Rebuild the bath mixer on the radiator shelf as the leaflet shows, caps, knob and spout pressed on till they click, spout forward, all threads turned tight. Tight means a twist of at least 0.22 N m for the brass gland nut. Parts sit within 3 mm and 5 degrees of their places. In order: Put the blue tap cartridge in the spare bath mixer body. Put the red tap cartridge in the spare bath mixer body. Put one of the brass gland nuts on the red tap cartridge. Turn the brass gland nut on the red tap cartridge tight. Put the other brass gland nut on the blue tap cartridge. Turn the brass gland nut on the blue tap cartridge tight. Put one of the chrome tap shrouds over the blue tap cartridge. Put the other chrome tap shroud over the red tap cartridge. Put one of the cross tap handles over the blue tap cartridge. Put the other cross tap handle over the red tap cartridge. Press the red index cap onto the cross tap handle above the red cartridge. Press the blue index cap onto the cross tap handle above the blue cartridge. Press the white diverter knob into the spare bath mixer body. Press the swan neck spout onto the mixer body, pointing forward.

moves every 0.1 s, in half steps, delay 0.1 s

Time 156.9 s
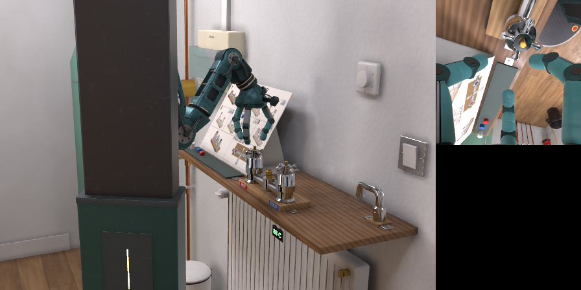C514 R524591639500600500404500474059t500462652i533519652m467519652e471579603

R447514602502470501500
R448522600501472503500
R448526600502474501500
R448528600502476501500
R447530597502476501500
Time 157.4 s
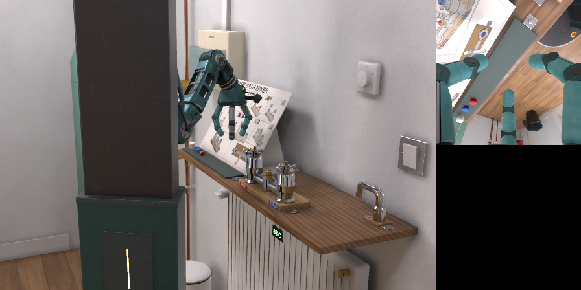C514 R510595665500600499413500450059t500462652i533519652m467519652e469578612

R448532598502478501500
R448534598502482501500
R448534598502484501500
R448532598502484501500
R451532597502486501500
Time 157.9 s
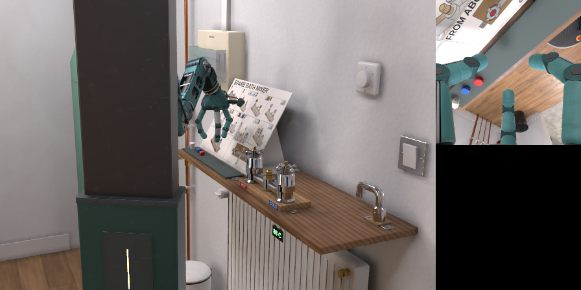C514 R497603690500600499424499435059t500462652i533519652m467519652e466575623

R457530588502488501500
R464524570502492501500
R475516546
R489508522503498499500
hold
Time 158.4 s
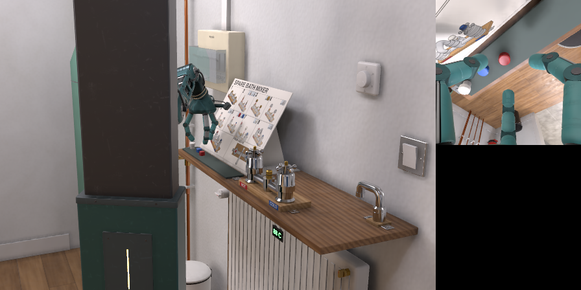C514 R486609710500600499430499428059t500462652i533519652m467519652e464569635

hold
R503498499502500501500
hold
R502506501t500504500i496498500m504498500
R502522501501494503500t500510500i491495500m508495500
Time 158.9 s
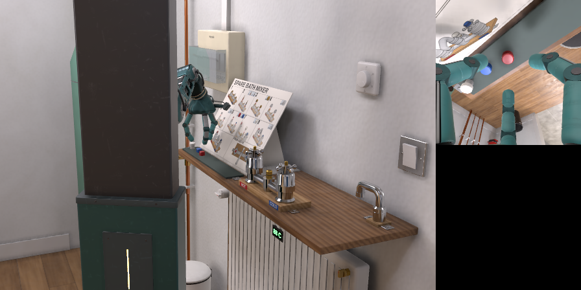C514 R486610710500600500431500428059t500462652i533519652m467519652e464569635

R502538501501492503500t500512500i490494500m510494500
R502548501500490500500t500505499i493496498m506496498
R502546501500492500500t500501500i499499500m501500500
R500536500t500501500i498499500m502499500
R500524500t500511496i487493495m513493495
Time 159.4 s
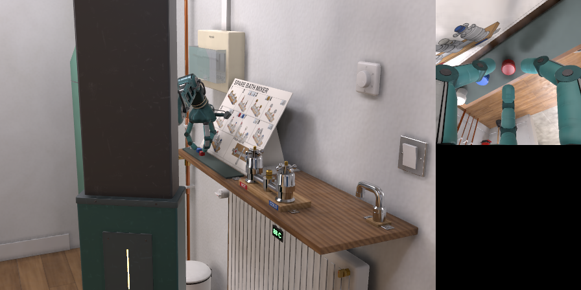C514 R487619711499600500435500424038t500472652i523513652m476514651e464570633

Rt500502500i498499500m502499500
Rt500505499i494496498m506497498
Rt500496502i505503503m495503503
hold
Rt500501502i500500502m500500502
